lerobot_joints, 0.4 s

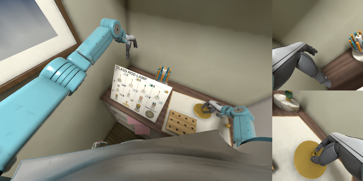R joints -9 27 40 73 58 -57 -38, 305 -567 43, 4 17 -98, 97 -23 0, 8, tips 15 29 124, 17 60 126, 7 44 69. L joints 76 -7 -48 40 47 -57 0, 656 -57 355, 10 -11 -99, -80 58 -15, 96, tips 15 12 123, 21 -106 124, 4 -106 125. Torso joints 455. Base. Camera 100 -10 701, 57 -8 -82, -14 -99 0
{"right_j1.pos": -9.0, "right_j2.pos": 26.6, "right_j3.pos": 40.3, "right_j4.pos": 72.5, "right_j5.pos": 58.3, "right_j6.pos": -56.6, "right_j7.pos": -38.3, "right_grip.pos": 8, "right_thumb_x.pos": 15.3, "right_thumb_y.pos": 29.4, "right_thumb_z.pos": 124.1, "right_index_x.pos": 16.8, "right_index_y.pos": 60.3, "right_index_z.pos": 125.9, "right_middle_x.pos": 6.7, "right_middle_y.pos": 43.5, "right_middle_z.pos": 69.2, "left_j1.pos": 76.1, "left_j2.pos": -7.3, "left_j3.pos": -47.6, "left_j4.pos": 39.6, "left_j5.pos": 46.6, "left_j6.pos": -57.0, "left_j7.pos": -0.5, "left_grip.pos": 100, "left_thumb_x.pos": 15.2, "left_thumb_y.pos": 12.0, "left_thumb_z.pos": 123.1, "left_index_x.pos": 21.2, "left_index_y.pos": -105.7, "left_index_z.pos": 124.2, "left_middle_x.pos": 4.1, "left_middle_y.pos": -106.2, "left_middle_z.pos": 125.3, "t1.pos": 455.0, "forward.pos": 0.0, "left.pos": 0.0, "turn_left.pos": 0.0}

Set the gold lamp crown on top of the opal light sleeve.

{"right_j1.pos": -9.5, "right_j2.pos": 26.5, "right_j3.pos": 37.9, "right_j4.pos": 91.2, "right_j5.pos": 49.3, "right_j6.pos": -65.0, "right_j7.pos": -18.9, "right_grip.pos": 0, "right_thumb_x.pos": 16.8, "right_thumb_y.pos": 46.0, "right_thumb_z.pos": 118.7, "right_index_x.pos": 18.7, "right_index_y.pos": 44.3, "right_index_z.pos": 120.5, "right_middle_x.pos": 6.7, "right_middle_y.pos": 43.5, "right_middle_z.pos": 65.4, "left_j1.pos": 76.0, "left_j2.pos": -7.3, "left_j3.pos": -47.6, "left_j4.pos": 39.7, "left_j5.pos": 46.6, "left_j6.pos": -57.0, "left_j7.pos": -0.4, "left_grip.pos": 100, "left_thumb_x.pos": 15.2, "left_thumb_y.pos": 12.0, "left_thumb_z.pos": 123.1, "left_index_x.pos": 21.2, "left_index_y.pos": -105.7, "left_index_z.pos": 124.2, "left_middle_x.pos": 4.1, "left_middle_y.pos": -106.2, "left_middle_z.pos": 125.3, "t1.pos": 455.2, "forward.pos": 0.0, "left.pos": 0.1, "turn_left.pos": 0.0}
